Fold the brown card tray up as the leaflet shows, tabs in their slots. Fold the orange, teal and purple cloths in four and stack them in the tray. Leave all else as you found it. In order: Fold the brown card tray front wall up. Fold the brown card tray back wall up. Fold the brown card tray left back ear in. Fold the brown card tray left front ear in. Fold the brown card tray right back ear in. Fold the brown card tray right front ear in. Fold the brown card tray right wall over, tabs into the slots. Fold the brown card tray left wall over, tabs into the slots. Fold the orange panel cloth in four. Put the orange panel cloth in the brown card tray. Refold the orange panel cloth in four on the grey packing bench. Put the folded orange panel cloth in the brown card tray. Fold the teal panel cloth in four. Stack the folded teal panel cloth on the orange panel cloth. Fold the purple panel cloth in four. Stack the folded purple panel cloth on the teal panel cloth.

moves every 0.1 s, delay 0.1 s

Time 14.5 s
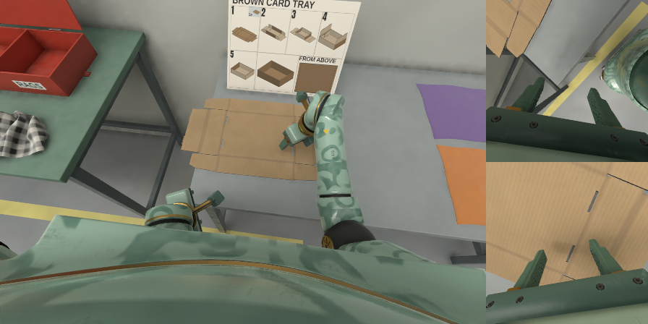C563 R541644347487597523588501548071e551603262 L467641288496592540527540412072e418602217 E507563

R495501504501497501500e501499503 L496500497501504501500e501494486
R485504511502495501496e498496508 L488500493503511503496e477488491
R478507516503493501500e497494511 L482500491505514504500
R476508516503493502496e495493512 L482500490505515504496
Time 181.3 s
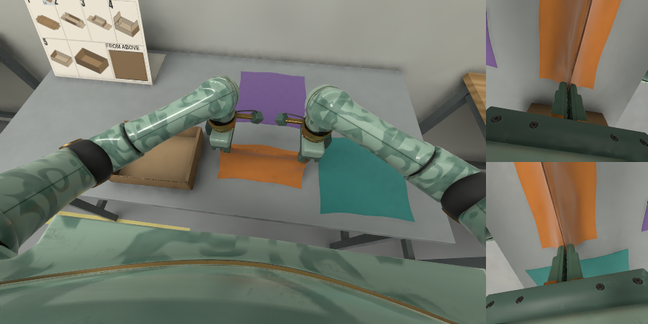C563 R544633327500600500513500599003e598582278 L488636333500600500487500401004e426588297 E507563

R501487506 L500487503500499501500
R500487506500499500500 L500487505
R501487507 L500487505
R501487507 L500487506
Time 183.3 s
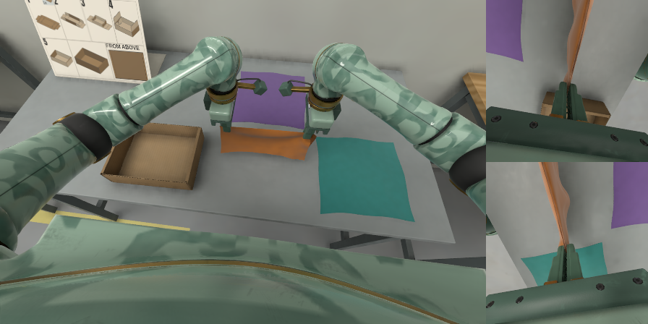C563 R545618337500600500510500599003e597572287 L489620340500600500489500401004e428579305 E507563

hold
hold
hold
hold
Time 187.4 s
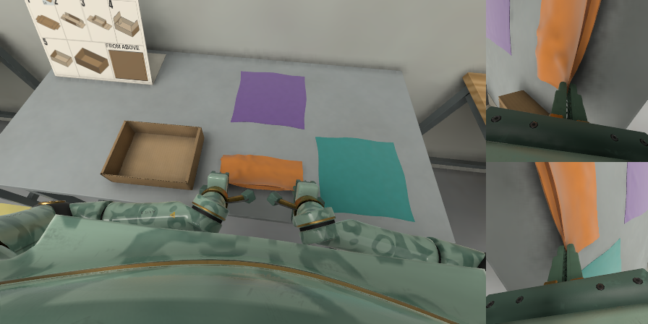C563 R542648308506577563508437577003e606595247 L486650311507577563492564423004e411600269 E507563

R499497492499500500500 L499498492
R499498492498500500500 L499498492499500500500
R499500492 L499499492499499500500
R499501493499500500500 L499501493498499501500
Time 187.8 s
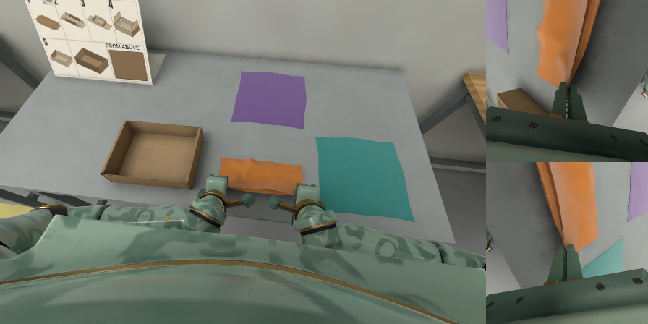C563 R541647304506579561508439579003e606595246 L485649308507579562492562422004e410600268 E507563

R500501493498500500500 L500502493498500501500
R500502492 L500502493
R499503492499500500500 L499503492499500500500
R499504493499500500500 L499504492498500500500
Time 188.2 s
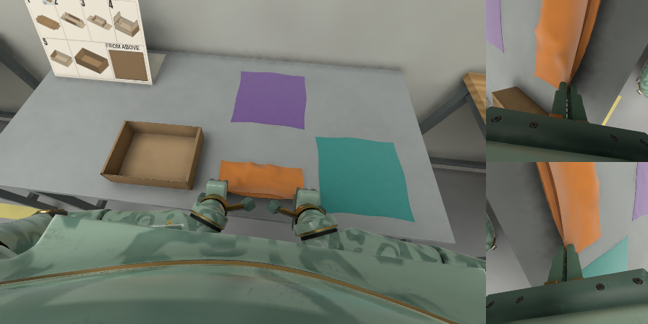C563 R541648301506580559508440580003e606595244 L485650305506580560492560420004e411601266 E507563

R499503496 L499503495
R500501498
hold
hold
hold
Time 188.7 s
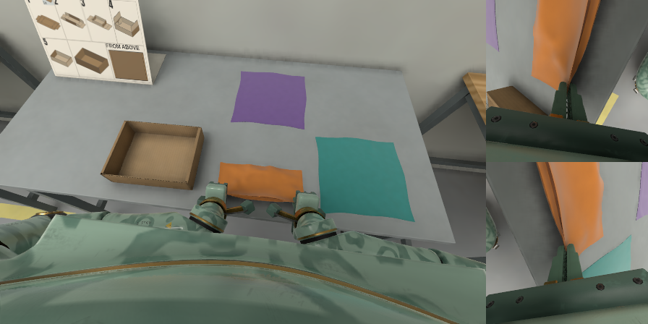C563 R541649299506581559508441580003e606596243 L485651303506581558492559419004e410601265 E507563

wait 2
R499500496499500500500 L500500496
R499500493 L499500493499500500500
R499500493499500500500 L499500493
R500500495499500500511 L499500496499500500510
R500498499 L500499499
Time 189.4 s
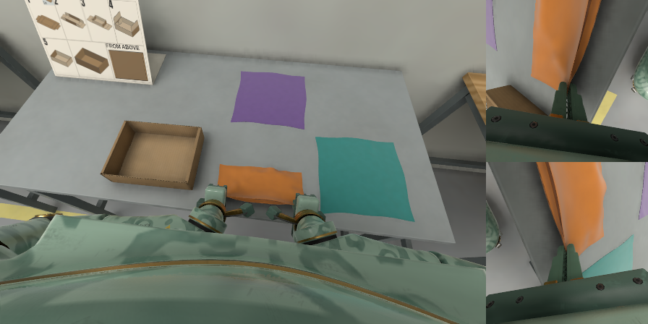C563 R541649297506581558508442581003e606596242 L485651301506582558492558419004e410601264 E507563

R500496502 L500497501
L501497501e501504488
Le503508473
L499499499e506509464
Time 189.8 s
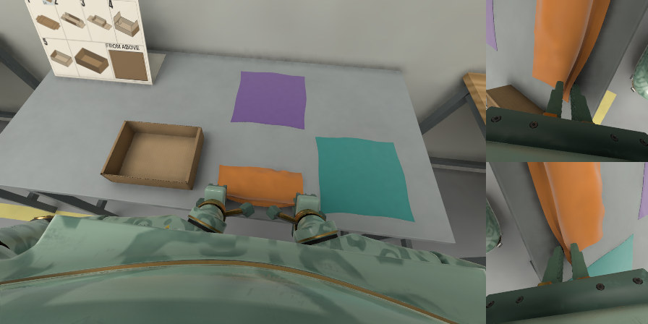C563 R541648297506582557508442581014e606596242 L485651301506582557492557419014e410602261 E507563

Le508508462
L499500500e511508462
L499500501e513506462
R500499500500500500510 L499499500501500500510e515504465
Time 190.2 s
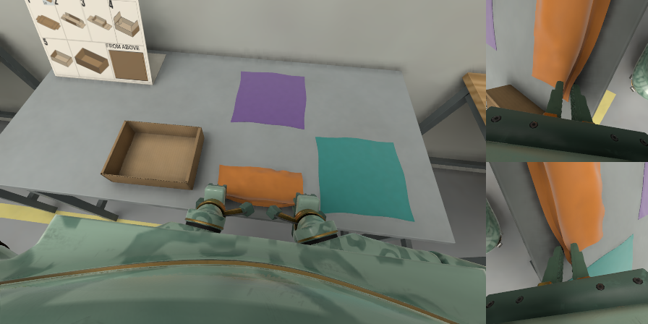C563 R541648297506582557508442581014e606596242 L485650301506582557492557418014e414606246 E507563

R500498500 L499498499e510502478
R500497499 L499497499e505501492
R500497497498500501500e502498502 L500496498498499501500e503500497
R500497494496500501500e501498502 L499497494496500501500e504500497
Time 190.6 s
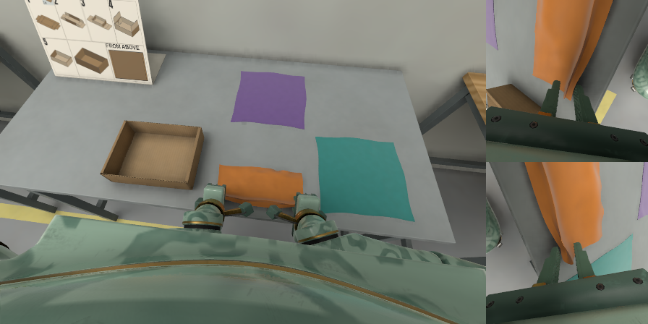C563 R541647297506582557508442581024e606596242 L485650301506582557492557419024e417607236 E507563

R499496491495500500500e500500499 L499497491496500500500
R499496489495500500500 L499497489496500500500
R499496490496500500500 L499496490496500501500
R499496492496500501503 L499496492495500501503e509501489
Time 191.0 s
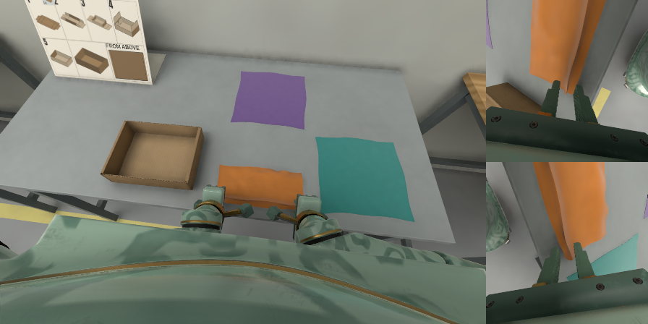C563 R540646293505586552508448585024e606596242 L484648297506585552491552415024e419607233 E507563

R499495495494502501500 L499495495494500501500
R500493498493503501500 L499493498494499501500
R500491500493503502500 L500491500493499501500
R500489501494503502504 L500490500493500501504
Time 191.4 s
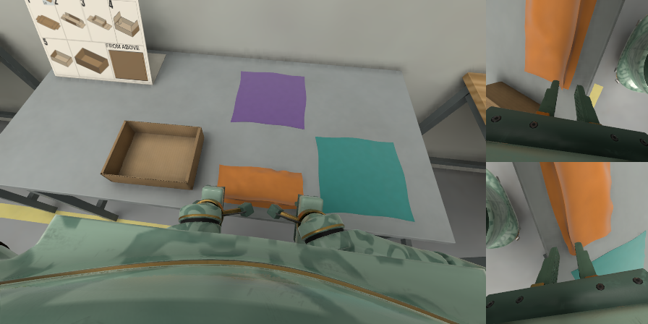C563 R540644291505590544511456589027e606596241 L484646295504589545491545411027e423607230 E507563

R500487502494503502500 L500488502493500501500
R500488503494503502500 L500487503494500500500
R500492503496502501500 L500492502496500500500
hold
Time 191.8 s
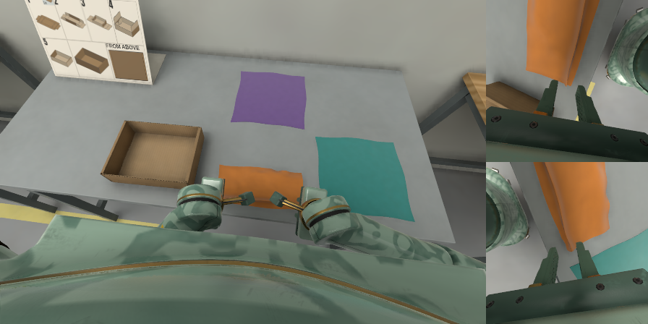C563 R540639292503593535517465592031e604597243 L484641296504593535490536407031e431609229 E507563

hold
hold
R495500502500506502500 L507500508498507501500
R490500505499512504500 L513500516496513502500
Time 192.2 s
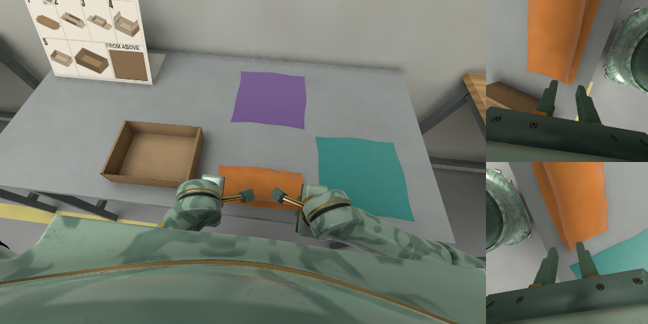C563 R540638292503594534517466592031e604597243 L484640296504594534491534407031e432609229 E507563

R489501506499514504500 L515500519495515502500
R489500505499514504500 L514500518495516502500
R489500505499515504500 L514499517496516502500
R489500505500515504500 L514499516496516502500
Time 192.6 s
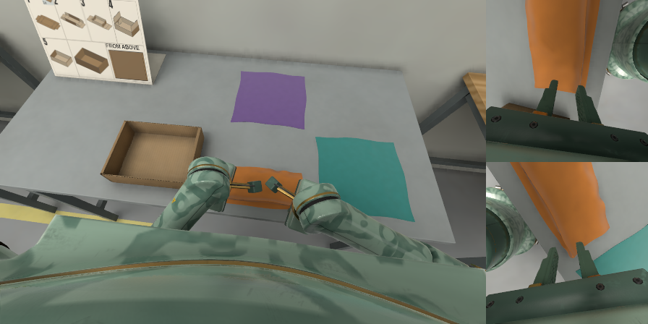C563 R536638294504595532537469588031e596601243 L490641303507596526469527409031e438611239 E507563

R489500505500514504500 L513500515495515502500
R490500504499514504500 L512500514495515502500
R490500504499514504500e483506499 L512500514495516502500
R490500504500514504500e484505500 L511500513496516502500
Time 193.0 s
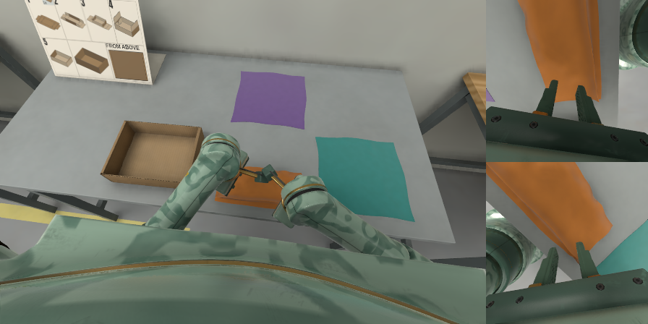C563 R531639296505595530557473577031e588605241 L496641310509598517448519417031e444610250 E507563

R491500504500514504500 L511500511496515502500
R491501504499514504500 L511500510495515502500
R491501504499514504500 L510500510495516502500
R491501504499514504500 L509500509496516502500
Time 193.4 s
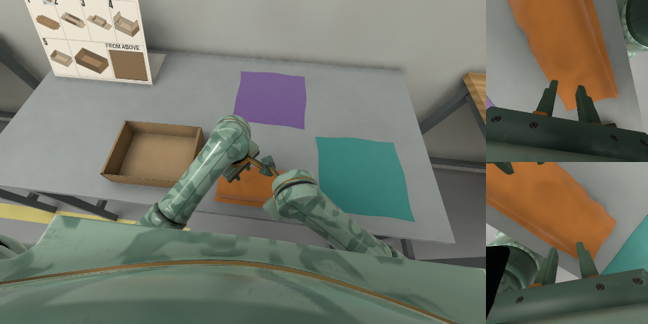C563 R527639298504596528574478563031e580608241 L501641315509599507429511431031e450608260 E507563

R491500503500514504500 L509500507496515502500
R492500503500514504500 L509500506495515502500
R493501503499514504500 L509499505495516502500
R493501502499514504503 L508499504496516502503
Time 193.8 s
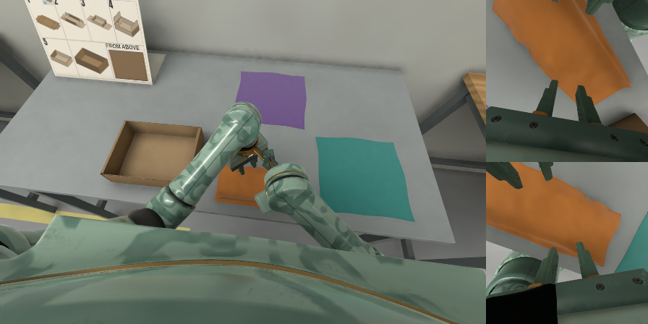C563 R523639300504597526587484546031e572610239 L505641319506600498414504449031e454605269 E507563

R492501502500514504500 L507500503496515502500
R492501503500514504500 L506500502495515502500
R493502502499514504500e489501499 L506500501495515502500
R494502502499514504500 L506501500496515501500
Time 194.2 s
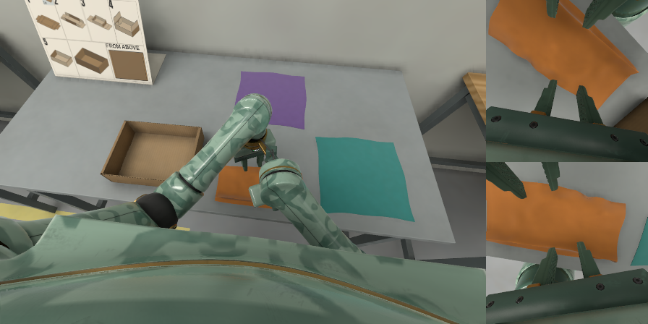C563 R520640301503597524596491526034e565610237 L508642321502599490404499471034e458602275 E507563

R494502502500512504500 L506502499497513500500
R493503502500509502500 L506503498498510499500
R494505502500508502500 L506506498498508499500
R495508502500507502500 L506509498498508499500
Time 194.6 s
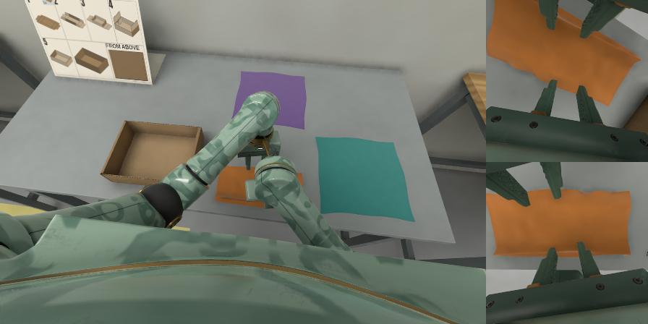C563 R517642302502598522600496508034e561610237 L510643320498599484401497490034e460600279 E507563

R495510501500507502500 L505511498498508498500
R495510501500508502500 L504512498498508498500
R495510501500508501500 L504513498498508499500
R496510501499507501500 L504512498498508499500
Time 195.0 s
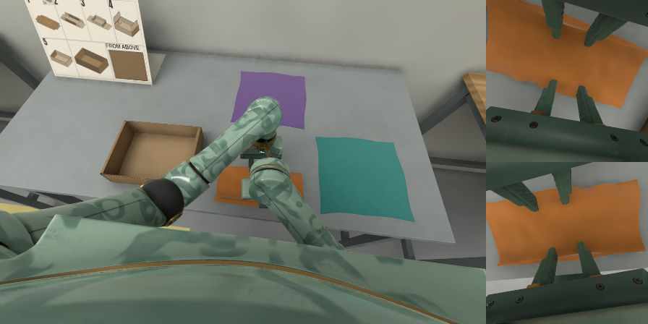C563 R515646303502598521600499497034e560610237 L512647320498598481400499503034e461599281 E507563

R498506500 L503507499499505499500
R500502500500501501500
R500500499
hold
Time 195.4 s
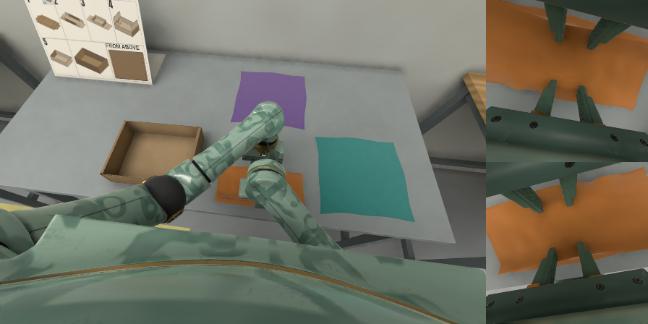C563 R514649303502598520600500490034e559610237 L514651319498598479401500510034e461598282 E507563

L499501500
R500502500 L499503499
R501505500 L500505498
R501506500 L501506498
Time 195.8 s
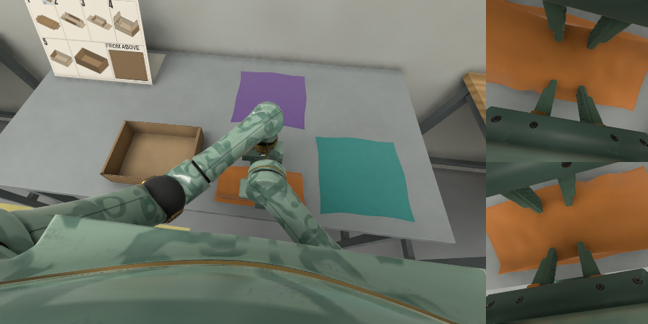C563 R514649303502598521600500490034e559610237 L513651319498598479401500510034e461598282 E507563

R501506499 L501506498500500500497
R501504499 L500505499500500500509
R500503500500500500497
R500503500500500500496
